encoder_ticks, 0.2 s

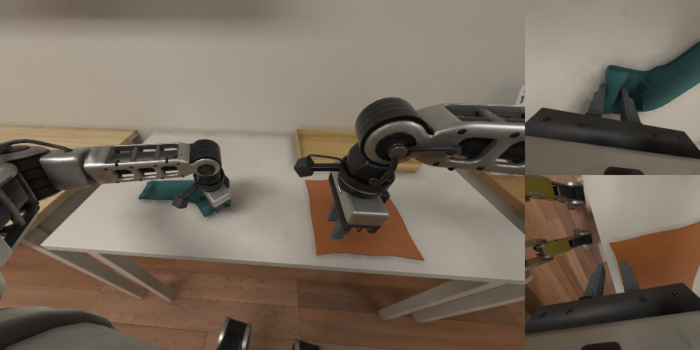R joints 98 33 -94 123 -84 87 -10, 332 -81 137, 0 0 -100, 99 16 0, 28. L joints 67 53 -84 117 62 -90 26, 400 234 17, 12 15 -98, 59 78 19, 24. Torso joints 372. Base. Camera 120 19 449, 70 17 -69, 23 -97 0
3164,2423,976,3444,1087,3032,1934,28,2814,2656,1090,3374,2757,1028,2349,24,372,0,0,2048

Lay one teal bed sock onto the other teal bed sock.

3164,2422,976,3442,1088,3033,1933,28,2814,2653,1081,3368,2731,1024,2349,19,372,0,0,2048
